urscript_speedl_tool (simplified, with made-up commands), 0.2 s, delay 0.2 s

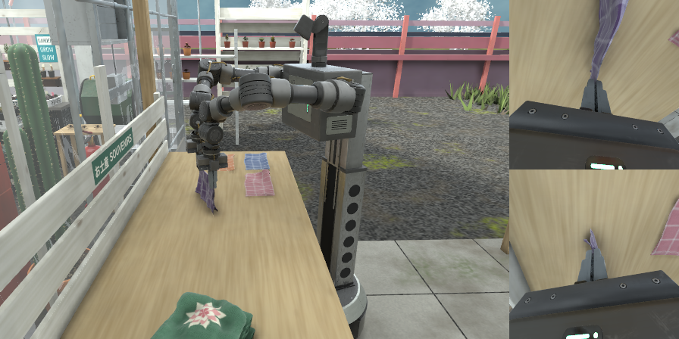R -235 561 1503, 1 100 0, 94 -1 34, 2. L -159 560 1296, 0 100 0, 94 0 35, 2. Base. Camera 1486, 0 36 93, 100 0 0

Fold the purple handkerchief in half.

right: speedl(in_tool([0.000, 0.000, 0.000, 0.00, 0.00, 0.00]), a=5)
right: rq_move(253)
left: speedl(in_tool([0.000, 0.000, 0.000, 0.00, 0.00, 0.00]), a=5)
left: rq_move(253)
set_base([0.000, 0.000, 0.00])
